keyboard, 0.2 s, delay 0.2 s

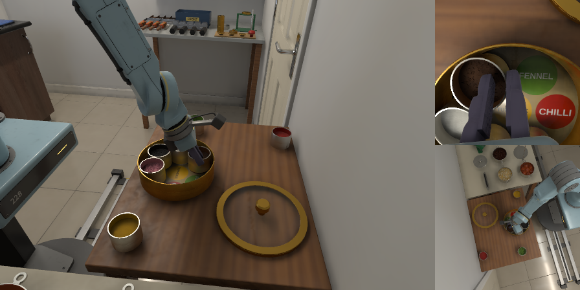R -30 400 492, 44 90 3, 12 -3 -99, 14. Base. Camera 450, 2 59 81, 100 -4 0

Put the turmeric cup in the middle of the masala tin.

> a13 r20 s20 e2
